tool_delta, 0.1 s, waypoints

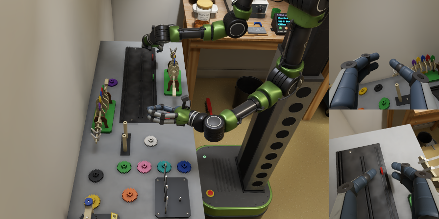R -11 992 1424, 13 79 60, 99 -7 -13, 32, tips 0 -25 146, 12 24 146, -12 24 147. L -9 818 779, -99 -12 1, -3 34 94, 22, tips 0 20 145, 12 -19 147, -12 -19 147. Base. Camera 1945, 4 72 70, 100 -5 0

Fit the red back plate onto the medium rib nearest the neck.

R495491521500501500499t500500500i500500500m500500500 L500499500500500500499t500500500i500500500m500501500 B500500500
